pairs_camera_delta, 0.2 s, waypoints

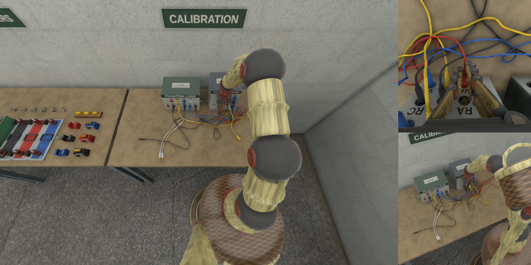R 152 -155 1061, -1 39 92, -100 3 -2, 9. Base. Camera 925, 0 -47 -88

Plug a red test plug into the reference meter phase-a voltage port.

position x=+0 y=-15 z=+3 rotation rx=+2.2 ry=+0.1 rz=+0.0 grip=-8 | base forward=+0 left=+0 turn_left=+0.0
